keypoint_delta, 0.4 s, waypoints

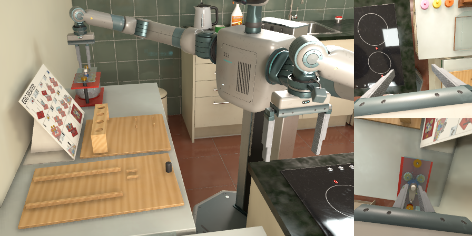R -483 556 1692, 0 100 0, -99 0 -16, 32. L 287 479 736, 0 100 0, -98 0 -21, 128. Base. Camera 743, -1 46 89, 100 1 0

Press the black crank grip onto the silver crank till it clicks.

R582498374504499502495499501 L501501499499499501499499501 B500500500
